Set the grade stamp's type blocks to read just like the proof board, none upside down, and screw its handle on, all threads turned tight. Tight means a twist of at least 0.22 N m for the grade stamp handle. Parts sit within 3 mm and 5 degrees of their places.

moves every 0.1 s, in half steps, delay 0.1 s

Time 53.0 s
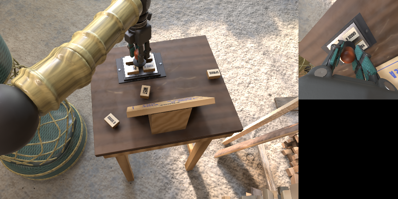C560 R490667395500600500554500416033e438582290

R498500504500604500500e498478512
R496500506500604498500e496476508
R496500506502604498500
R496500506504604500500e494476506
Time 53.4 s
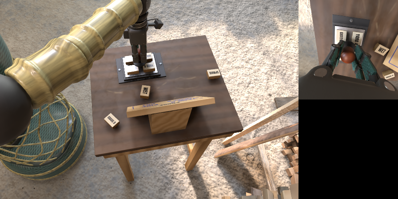C560 R490667394500600499480499402033e437576293

R496500508504604500500e494476508
R498502508502606498500e496476512
R498502508502606498500e497474516
R500502508502604498500e494472514
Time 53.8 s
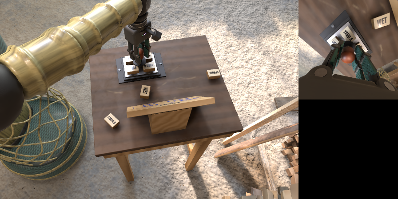C560 R490667394500600499417499445033e436570295

R500504506502604498500e493470516
R502506506502606498500
R502506506502608500500e493468522
R502504508502608500500e495470524
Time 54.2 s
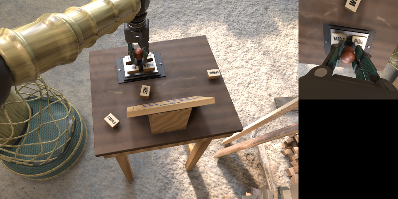C560 R490667394500600500402500520033e434562299

R504504508502610500500e493466528
R504504506502610498500e491464530
R502504506500610498500
R502504506500610500500e489460538
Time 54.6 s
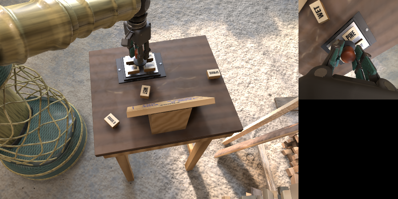C560 R490667395500600500447500585033e432554305

R504504506500610500500
R504502504500614498500e485456544
R504502504500616496500
R504502502498618498500e480452559
